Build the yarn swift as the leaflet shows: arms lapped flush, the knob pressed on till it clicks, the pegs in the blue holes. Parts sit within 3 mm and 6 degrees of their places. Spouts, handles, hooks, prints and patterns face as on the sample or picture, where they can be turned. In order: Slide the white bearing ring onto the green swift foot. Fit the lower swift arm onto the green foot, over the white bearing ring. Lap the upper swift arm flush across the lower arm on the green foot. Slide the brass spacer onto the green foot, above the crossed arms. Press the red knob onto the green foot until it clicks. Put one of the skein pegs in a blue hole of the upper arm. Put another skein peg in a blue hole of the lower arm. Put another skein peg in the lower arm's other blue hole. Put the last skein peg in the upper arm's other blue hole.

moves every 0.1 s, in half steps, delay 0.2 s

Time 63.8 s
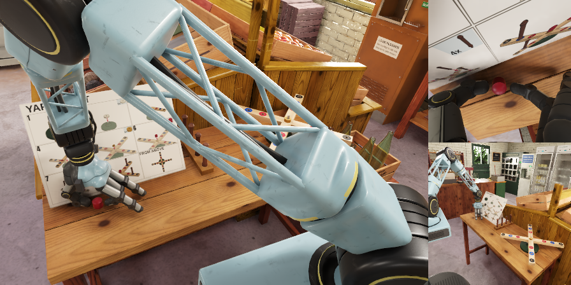C538 R423672395505600500600495504039t500468658i530625657m500530660r470624657e462515333

hold
Rt500502500m500499500
Rt500506500m500495500
Rt500509500m500492500
Rt500511500m500490501
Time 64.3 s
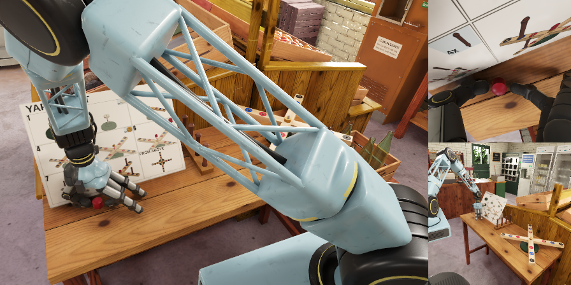C538 R423672395504600500600496504033t500471658i530625657m500527660r470624657e462515333

Rt500499500m500498500
Rt500503497i500497503m500490495r500497503
Rt500510493i500493506m500479488r500495505
Rt500516490i500493506m500475484r500492506
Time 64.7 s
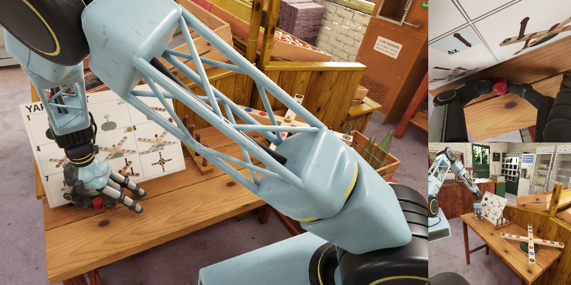C538 R423672395505600500600495504024t500474658i530624657m500522659r470624657e462515333

Ri500492506m500477486r500492506
Rt500517492i500492506m500474486r500492506
Ri500492506r500492505
Ri500492505r500492505
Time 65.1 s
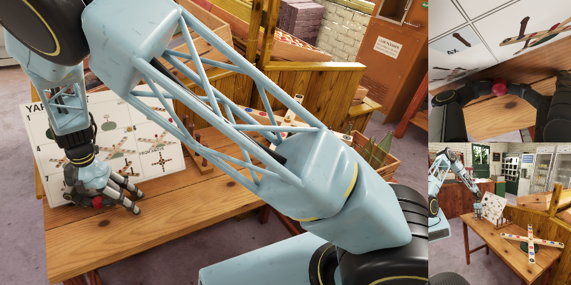C538 R423672395505600500600495504021t500476656i530615665m500520658r470615665e462515333

Ri500492505r500492505
R500498500i500493504r500492505
R500490500i500492505r500492505
R500478500r500492505
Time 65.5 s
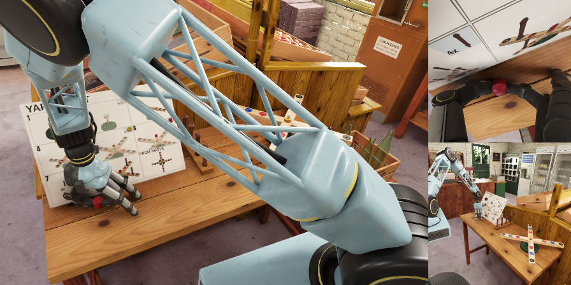C538 R424672395505600500600495504021t500476657i530607670m500521659r470606670e462515333

R500456500i500494503r500492504
R501434502
R504410502
R514398504i500497501r500498501
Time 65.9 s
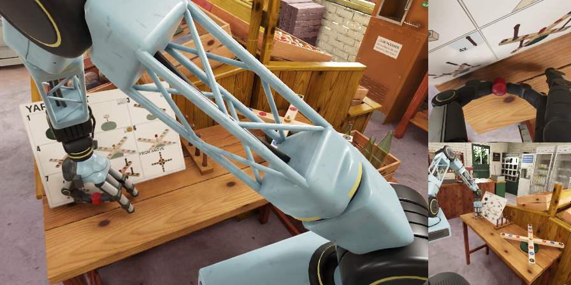C538 R423664396504600500600496504021t500476657i530599675m500521659r470597675e465509331

R531404513
R555422522500498500500i500497501
R578450529
R594472536499496498500
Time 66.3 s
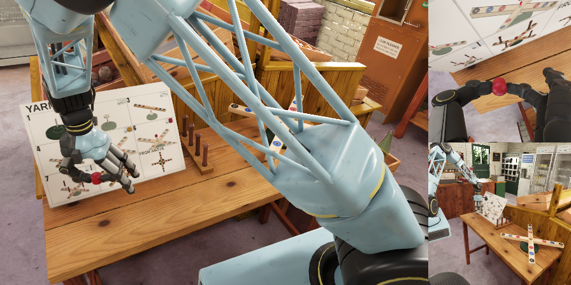C538 R430645398504600500600496504021t500476657i530596676m500521659r470595676e476497328

R604490542499496498500
R607498542
R605498540500498500500
R605498540500496500500
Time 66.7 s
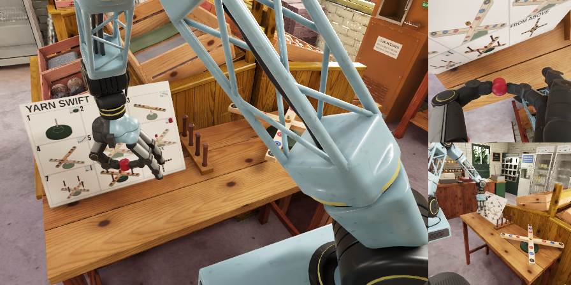C538 R450641406504600500600496507021t500476657i530595676m500521659r470595676e486489334

R605500540
R605500540500496497500
R605500540
R605500543
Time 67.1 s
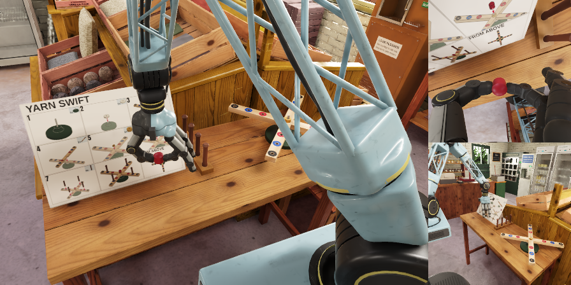C538 R472641414504600500600496509021t500476657i530595676m500521659r470595676e495485342

R603498547500498500500
R603498547500496500500
R600500550502496499500
R600500553502496499500
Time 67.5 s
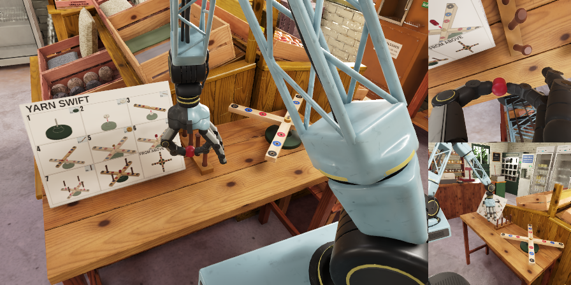C538 R494641424504600500599496511021t500476657i530595676m500521659r470595676e504482351

R598500557
R598498559500498500500
R595498562499496498500
R593500563
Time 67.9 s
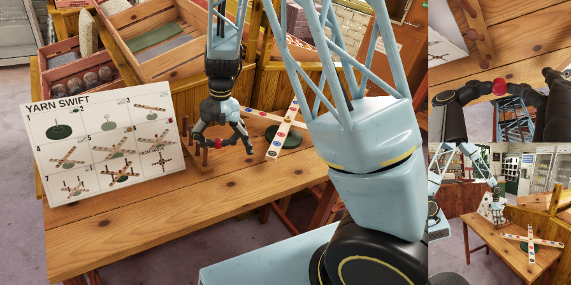C538 R517641437504600500599496514021t500476657i530595676m500521659r470595676e512483361

R591500567502498499500
R590500569502498499500e529518551
R588498570502496499500e527520552
R587500571e532522554
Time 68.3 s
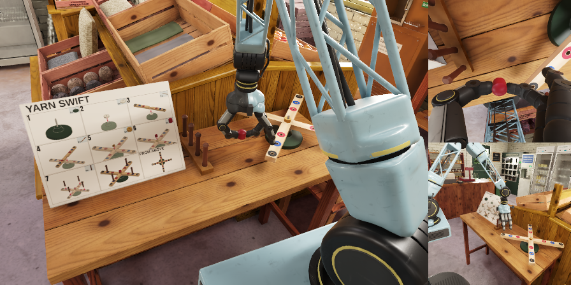C538 R534641449504600500599496516021t500476657i530595676m500521659r470595676e519486372

R588500573500496500500e537524555
R588500573
R587500571
R587498571503498500500
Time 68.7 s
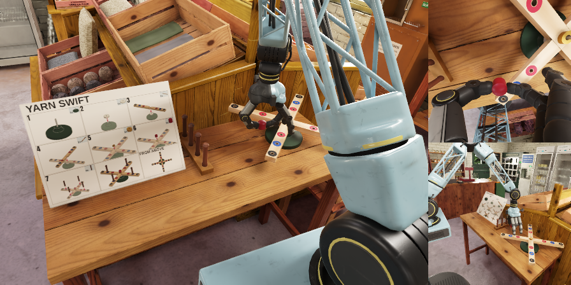C538 R552641464504600500598496519021t500476657i530595676m500521659r470595676e526491384

R585498570503496500500
R581500568502496499500
R569500559
R556500547502498499500
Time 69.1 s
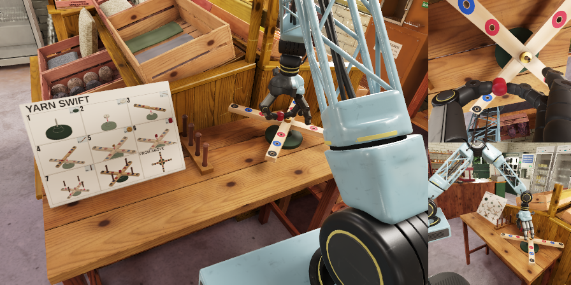C538 R570641479504600500598496521021t500476657i530595676m500521659r470595676e535497395

R539498532
R524500519
R510500510
hold
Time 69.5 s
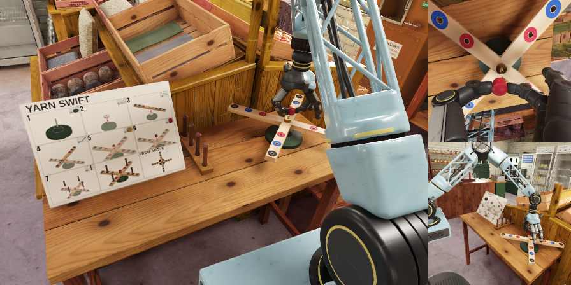C538 R579641486505600500598495522021t500476657i530595676m500521659r470595676e540501401

hold
hold
R498504510498500501500
R495510519498500504500
R497516518
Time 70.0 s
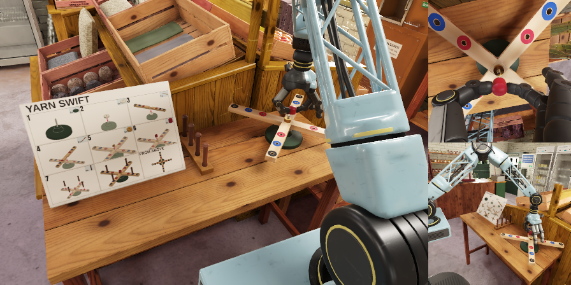C538 R579641487504600501598496522021t500476657i530595676m500521659r470595676e540502401

R499516511
R497514503
R498514501
R500514500
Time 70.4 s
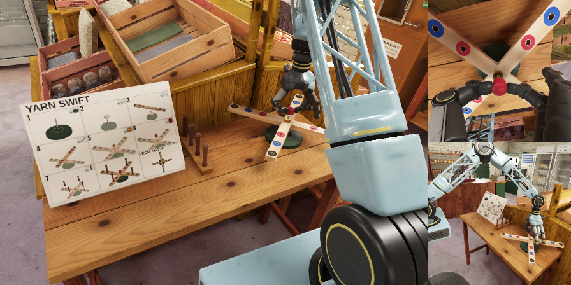C538 R579644490503600500598497522021t500476657i530595676m500521659r470595676e541505404

R500512500
R500512500
R500512500
R500514500
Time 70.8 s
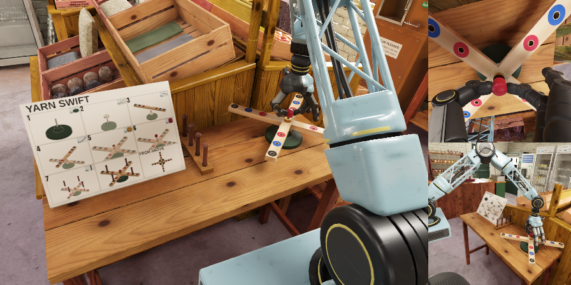C538 R578646490503600500598497522021t500476657i530595676m500521659r470595676e541507406

R500516500
R500516500
R500520500
R500524500
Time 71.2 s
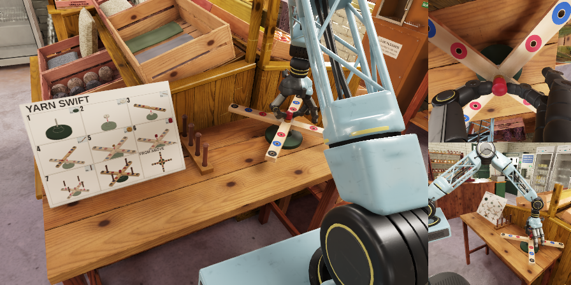C538 R578649490503600500598497522021t500477656i530595676m500521658r470595676e542508407

R502528499497500500500
R502528499
hold
hold
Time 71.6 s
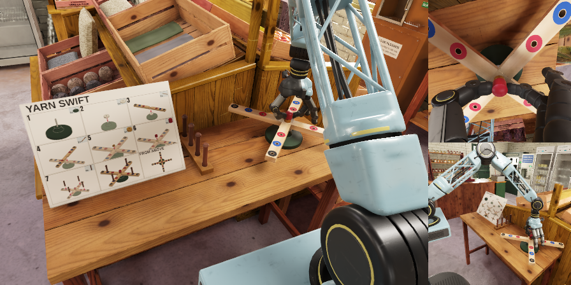C538 R578649490503600500598497522021t500477655i530595676m500521657r470595676e542508407

R502520499
R502514499
R502508499
R502500499
R502496499
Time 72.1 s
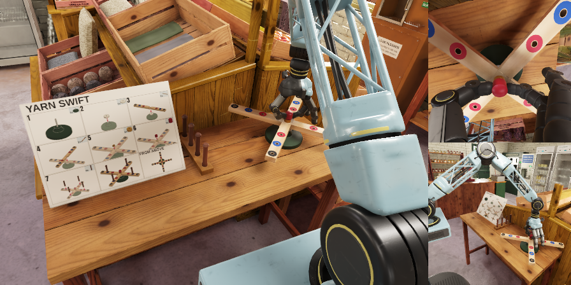C538 R578649490503600500598497522021t500477655i530595676m500521658r470595676e542508407

R502492499
hold
R500494500i500499500m500473484
hold
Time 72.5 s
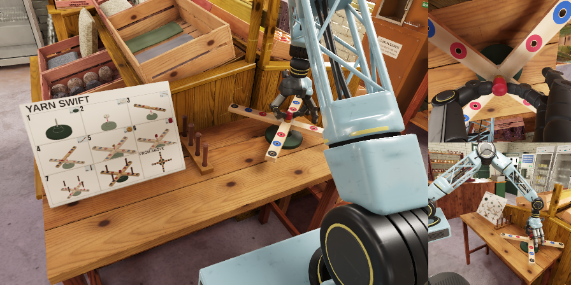C538 R578649490503600499598497522021t500477657i530595676m500521659r470595676e541508407

hold
R500498500t500509496m500485493
Rt500500499i500501500m500499500
R500486500t500499500m500499500
R499472498m500500499
R496452495t500500499m500500499
R485438489t500499499m500500499
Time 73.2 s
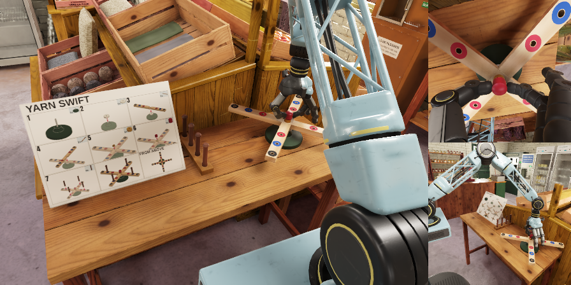C538 R578647490503600499598497522024t500474657i530595676m500522660r470595676e541506405

R460444473t500499500i500508496m500502500r500509496
R435460458t500499501i500517491r500517491
R414478446t500499501i500517490r500518489
R407492440i500516489r500514490
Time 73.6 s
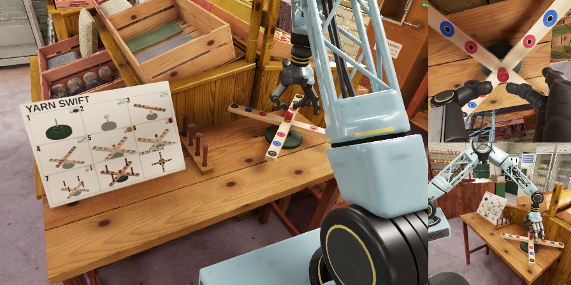C538 R573636486503600500598497522025t500474657i530599674m500523659r470600674e538498397

R401500436500500497500i500514490r500513490
R401502436i500510492r500510492e443474446
R400502435i500506495r500507494
R401502436
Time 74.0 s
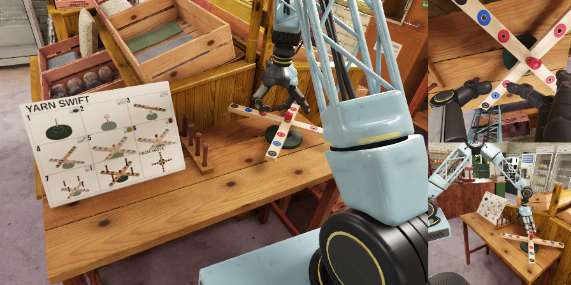C538 R551634472504600501598496521027t500473657i530622660m500524660r470621660e527491385

R401504436
R401502436500500500500i500501499
R400502435
R401502436
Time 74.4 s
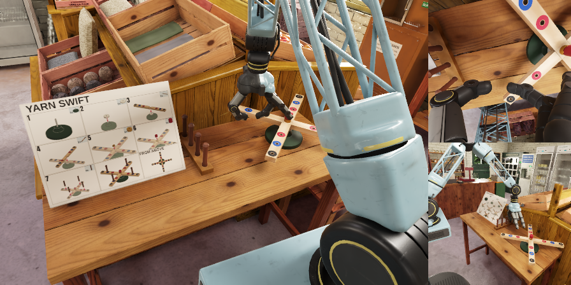C538 R533635460504600501598496521027t500473657i530624658m500524660r470624657e518487374

R402506438499500498500
R407508440
R418514448500500500500
R437518458
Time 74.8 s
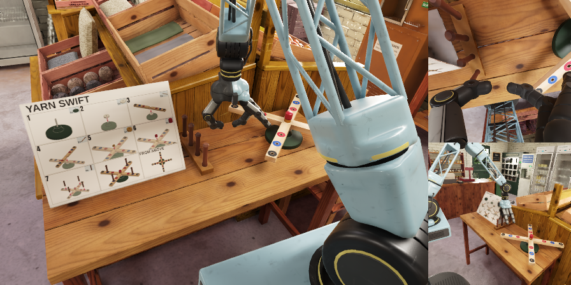C538 R512636447505600501598495521027t500473657i530624657m500524660r470624657e510485363

R461522475
R480522488
R495514497
hold
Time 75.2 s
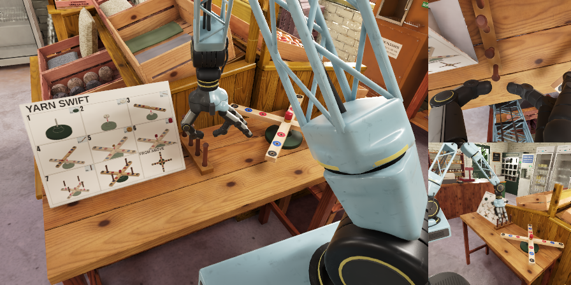C538 R501639440505600501598494521027t500473657i530624657m500524660r470624657e505486360

hold
hold
hold
R500510500
R502522499
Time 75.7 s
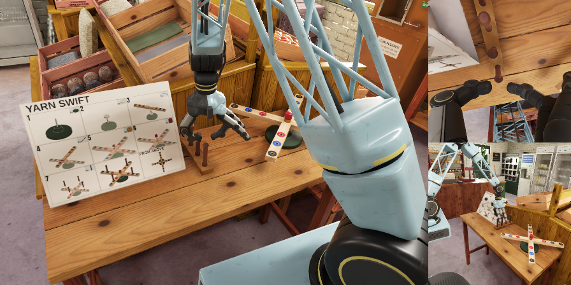C538 R500641439505600501598495521027t500473657i530624657m500524660r470624657e505486361

R502538499
R501546502t500502500m500499500
R500548500t500501500
R500542500t500503499i500498502m500495498r500498502
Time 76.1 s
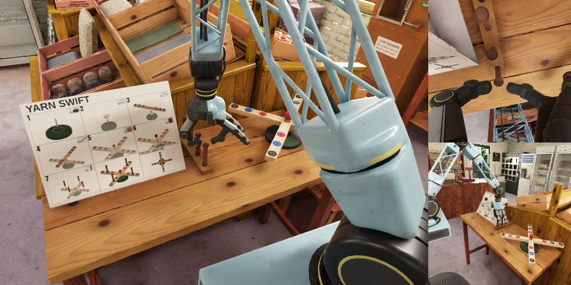C538 R501648439505600501598495521027t500473657i530624657m500524660r470624657e503490365

R500532500t500501501i500501500m500499501r500501500
R500520500t500500501m500500501
R500510500t500504499i500497503m500494498r500497503
Rt500501500i500499500m500499500r500499500
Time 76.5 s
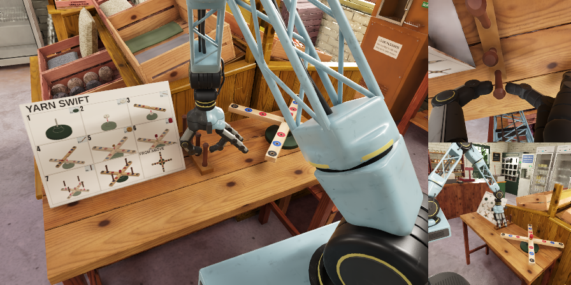C538 R500655440505600501598495521023t500475658i530625657m500522660r470625657e501493369

Rt500502499m500498499
Rt500504498i500499501m500494498r500497502
Rt500502500i500504496m500498501r500502498
Rt500504501m500497502
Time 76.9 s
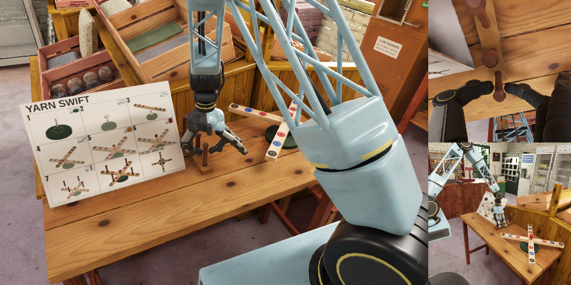C538 R501655439505600501598495521017t500478657i530620662m500518658r470622658e501494369

Rt500501500i500504496m500499500r500502498
Rt500505498i500501499m500492496r500498502
Rt500508495i500498502m500485491r500495504
Rt500509495i500494504m500485491r500493506
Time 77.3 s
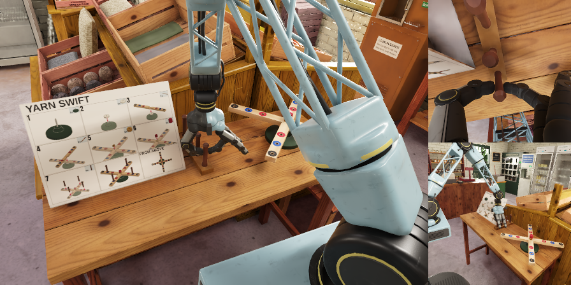C538 R501655439505600501598495521012t500480657i530619662m500515659r470623657e501493369

Rt500511495i500493505m500484491r500492506
Ri500493505m500484492r500492506
Ri500492505r500492505
Ri500492505r500492505
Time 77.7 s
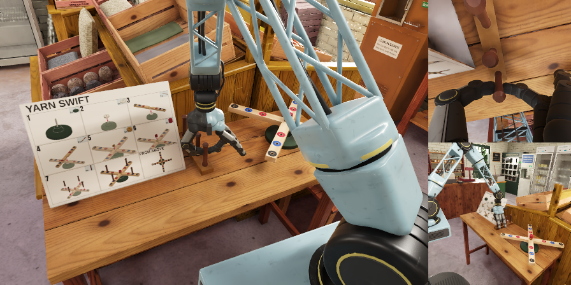C538 R501655439505600501598495521009t500481656i530612667m500514658r470614665e501493369

R500498500i500493504r500492505
R500490500i500494504r500493504
R500478500i500495503r500493504
R500466500r500494504
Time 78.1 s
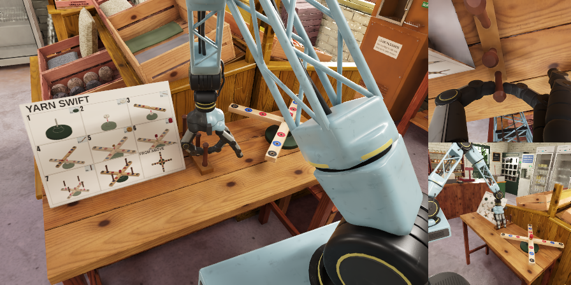C538 R501654440505600501598495521009t500481657i530603673m500514659r470605670e501493369

R503456500i500499500r500495503
R514438504r500494503
R529426507i500499500r500495503
R555428517i500497501
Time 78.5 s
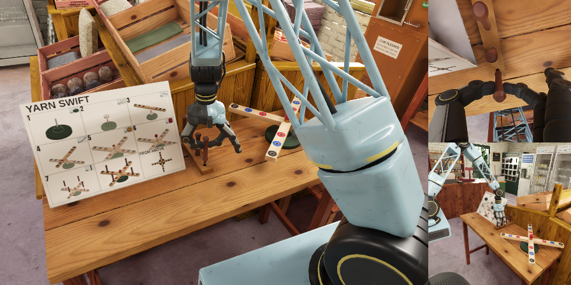C538 R501645440505600501598495521009t500481657i530600674m500514659r470598674e504488364

R579444523
R599466530i500497501r500499500
R609482532
R613490531
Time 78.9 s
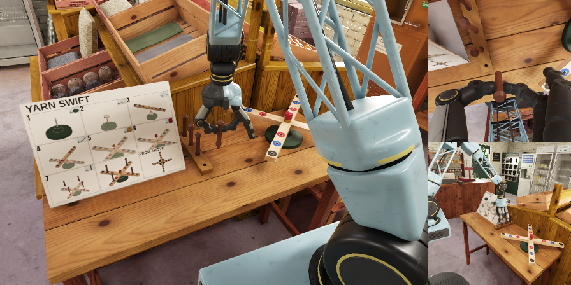C538 R516633444505600501598495521009t500481657i530596676m500514659r470595677e514482362

R615494533
R615494533
R612494532
R612494532
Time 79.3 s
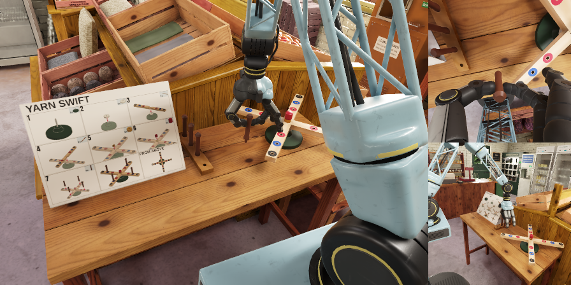C538 R543631452505600501598495521009t500481657i530595676m500514659r470594676e524481369

R612494532
R613494534
R612492532e538512536
R612492532
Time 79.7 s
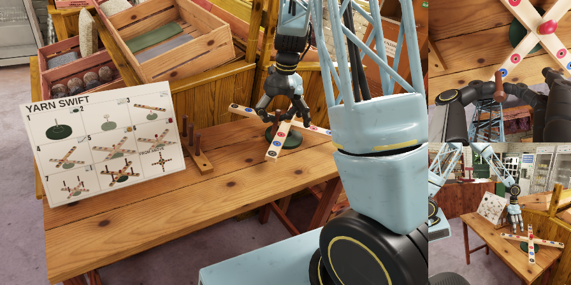C538 R563630458505600501598495521009t500481657i530595676m500514659r470595676e534483376

R612494532
R612494532
R612492532
R611496531
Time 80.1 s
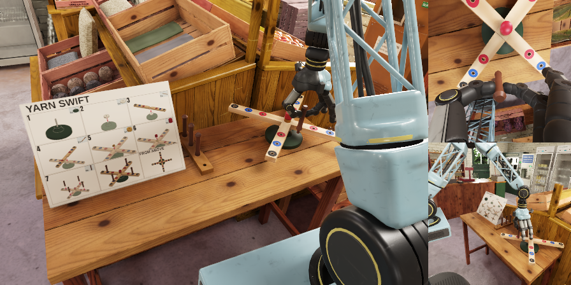C538 R587629464505600500598495521009t500481657i530595676m500514659r470595676e543486385

R608498531
R594506526
R572514521
R544520513
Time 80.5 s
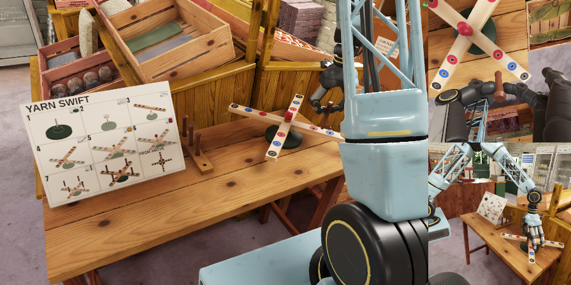C538 R609629471505600500598495521009t500481657i530595676m500514659r470595676e554491393

R522518508
R507512502
R500504500
hold
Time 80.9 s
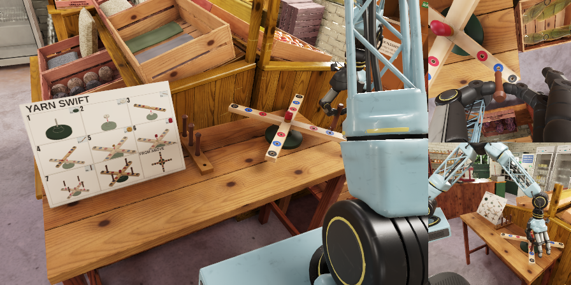C538 R615632473505600501598495521009t500481657i530595676m500514659r470595676e558494397

hold
R498506504
R499512508
R501514507
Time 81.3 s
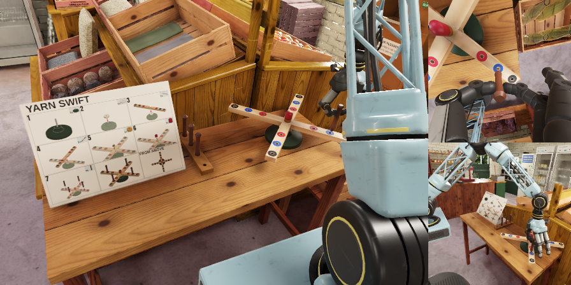C538 R615633473505600501598495521009t500481657i530595676m500514659r470595676e558494397

R501512504
R500510500501500502500
R502508499503500503500
R503506497503500503500
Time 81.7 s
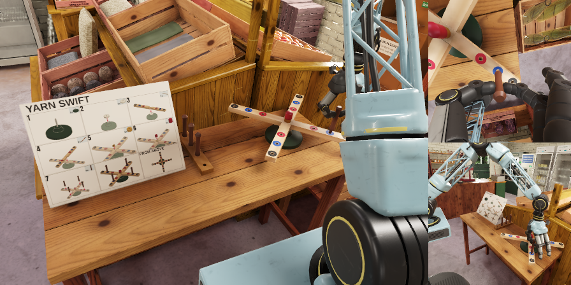C538 R615635474505600501598495521009t500481657i530595676m500514659r470595676e558496399

R503506497501500504500
R502504499
hold
hold
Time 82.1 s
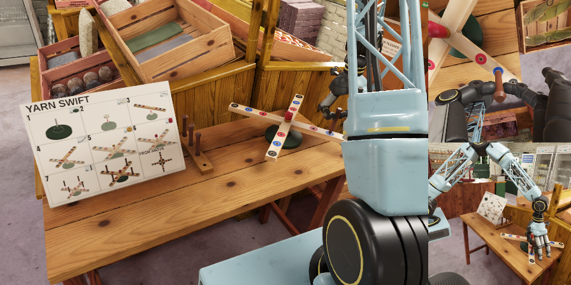C538 R616637474502600502598498521009t500481657i530595676m500514659r470595676e561496399

R503506497503500503500
R506510498505496506500
R506508498504474505500
R502502499504448502500
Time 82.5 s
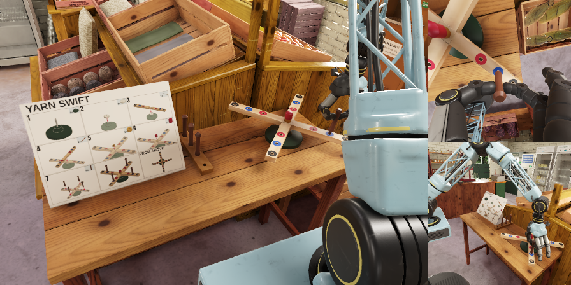C538 R616638474500600503598499522009t500481657i530595676m500514659r470595676e563496398

R500500500504424499500
R500500500506410498500
R500502500506404498500
R500502500506402498500
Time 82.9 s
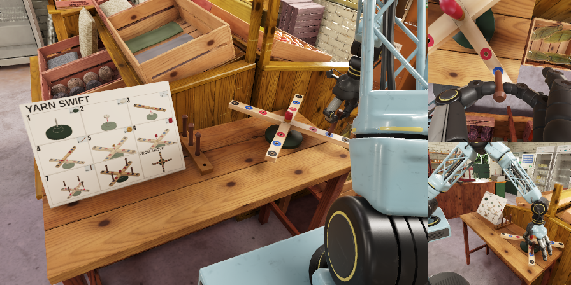C538 R616638474498600506569497572009t500481657i530595676m500514659r470595676e571493395

R500502500506402498500
R500502500506402498500
R500502500506402498500
R500502500506404498500
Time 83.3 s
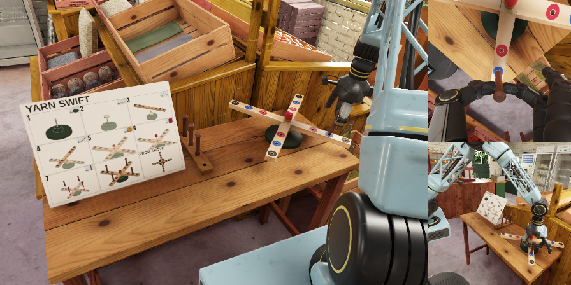C538 R616638474495600507514493599009t500481657i530595676m500514659r470595676e583491392

R500502500506404498500
R500502500506402498500
R500502500506402498500
R500502500506400498500
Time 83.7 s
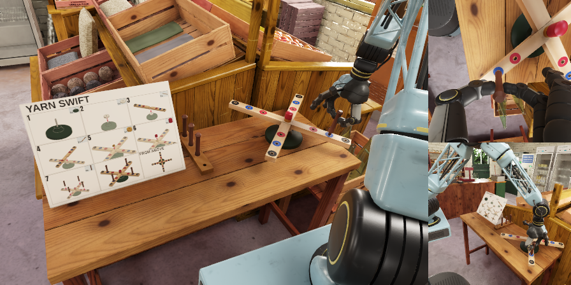C538 R616639474492599507446490584009t500481657i530595676m500514659r470595676e593492388

R500502500506400498500e544510490
R500502500506412498500
R500500500504432499500
R500500500501484502500
